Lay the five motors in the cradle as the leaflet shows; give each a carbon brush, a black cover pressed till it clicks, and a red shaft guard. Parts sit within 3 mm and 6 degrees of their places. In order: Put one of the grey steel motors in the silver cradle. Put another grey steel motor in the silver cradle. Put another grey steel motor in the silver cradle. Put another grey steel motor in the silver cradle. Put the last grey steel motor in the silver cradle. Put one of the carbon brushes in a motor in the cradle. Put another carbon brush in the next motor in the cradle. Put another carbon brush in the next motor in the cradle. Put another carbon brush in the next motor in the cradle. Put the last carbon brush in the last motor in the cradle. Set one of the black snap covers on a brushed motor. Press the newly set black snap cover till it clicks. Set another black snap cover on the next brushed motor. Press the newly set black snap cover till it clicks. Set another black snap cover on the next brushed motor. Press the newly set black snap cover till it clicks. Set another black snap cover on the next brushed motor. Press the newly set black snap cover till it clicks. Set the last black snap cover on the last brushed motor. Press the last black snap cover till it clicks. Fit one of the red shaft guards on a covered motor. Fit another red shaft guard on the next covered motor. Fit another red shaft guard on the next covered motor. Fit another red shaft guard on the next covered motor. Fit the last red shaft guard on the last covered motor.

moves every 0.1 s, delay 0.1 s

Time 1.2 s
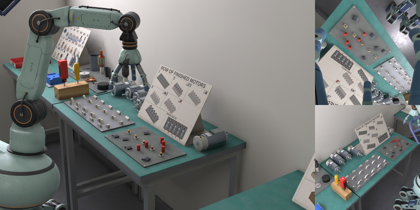C521 R474642684500600500420500561142t500418647i571541647m429541647e389583701

hold
B501501499
B503505496
B505510492
B507514488
B510519485
B513523482
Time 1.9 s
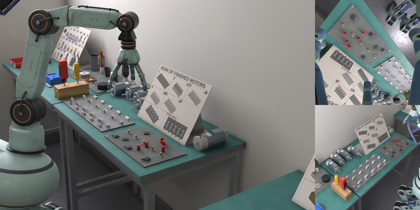C521 R471642686500600500422500563142t500418647i571541647m429541647e386583707

B515526479
B516529476
B517532474
B519534473
B520536471
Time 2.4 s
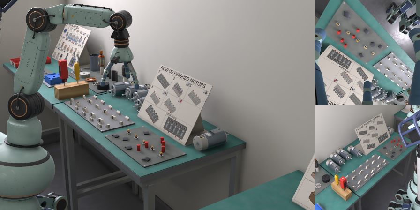C521 R463642693500600500428500569142t500418647i571541647m429541647e380583723

B520536470
B521536470
B521536470
B520535471
B518534472
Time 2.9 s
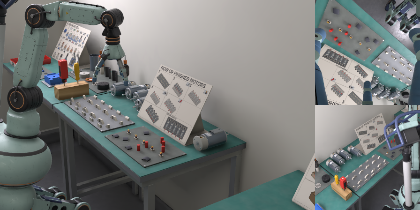C521 R454642705500600500436500577142t500418647i571541647m429541647e374583743

B517531474
B516529477
B514526480
B512522482
B510517485
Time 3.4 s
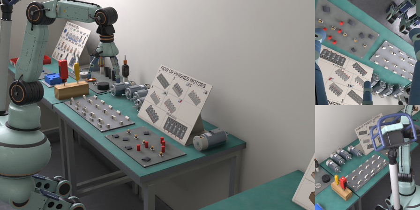C521 R447642714500600499443500582142t500418647i571541647m429541647e371583759

B507513489
B504508493
B502504497
hold
hold
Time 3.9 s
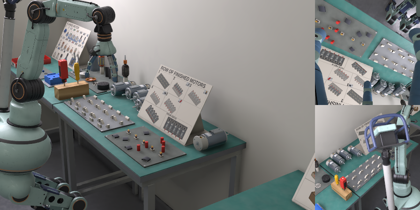C521 R445642717500600500446500584142t500418647i571541647m429541647e371583763

hold
hold
R500502514t500503500i497498500m503498500
R501505528t500512500i490494500m510494500
R500508540i490494500m510494500
